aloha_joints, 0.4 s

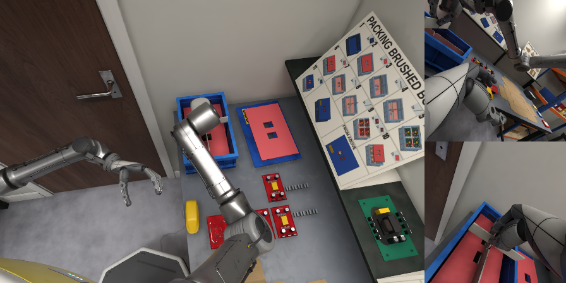R joints 33 26 -38 99 22 -70 26, 691 -120 956, 9 -2 -100, 91 41 7, 0, tips 17 43 134, 26 57 136, 7 58 135, -11 47 60. L joints 19 33 -43 106 113 -56 5, 370 -23 953, -78 -59 -20, -60 80 0, 81, tips 11 -2 134, 24 -100 135, 6 -99 135, -11 -100 132. Torso joints 854. Base. Camera 187 -297 1766, 47 12 -88, 25 -97 0
[0.338, 0.584, -0.756, 1.854, 1.968, -0.985, 0.089, 0.78, 0.011, -0.002, 0.134, 0.024, -0.100, 0.135, 0.006, -0.099, 0.135, -0.011, -0.100, 0.132, 0.573, 0.449, -0.657, 1.734, 0.376, -1.217, 0.451, 0.00, 0.017, 0.043, 0.134, 0.026, 0.057, 0.136, 0.007, 0.058, 0.135, -0.011, 0.047, 0.060, 0.854, 0.000, 0.000, 0.000]

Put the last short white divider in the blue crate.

[0.338, 0.584, -0.756, 1.854, 1.967, -0.984, 0.089, 0.78, 0.011, -0.002, 0.134, 0.024, -0.100, 0.135, 0.006, -0.099, 0.135, -0.011, -0.100, 0.132, 0.566, 0.443, -0.662, 1.718, 0.367, -1.199, 0.449, 0.00, 0.016, 0.059, 0.128, 0.023, 0.047, 0.132, 0.006, 0.050, 0.131, -0.011, 0.046, 0.060, 0.854, 0.000, 0.000, 0.000]
